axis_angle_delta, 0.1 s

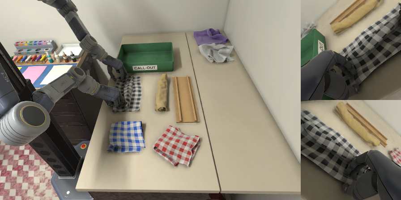R 365 -11 15, 3 6 -100, 99 14 4, 21, tips 15 29 124, 24 65 125, 7 65 125, -10 40 66, -22 39 60. L 349 186 15, 3 -6 -100, -100 4 -3, 21, tips 15 -28 124, 24 -64 126, 6 -65 125, -10 -40 66, -22 -39 59. Base. Camera 602 -631 641, -8 71 -70, 100 4 -7

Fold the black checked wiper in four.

right position: -0.1 0.0 -0.2; rotation: -0.08 0.99 -0.09 0.2; gripper: 1.4; thumb: 0.0 0.4 0.0; index: 0.0 -0.4 0.0; middle: 0.0 -0.4 0.0; ring: 0.0 0.0 0.0; little: 0.0 0.0 0.0
left position: 0.0 0.1 -0.2; rotation: 0.42 0.81 0.42 0.2; gripper: 1.4; thumb: 0.0 -0.4 0.0; index: 0.0 0.6 0.0; middle: 0.0 0.4 0.1; ring: 0.0 0.0 0.0; little: 0.1 0.0 0.0
base: 0.0 0.0 0.0
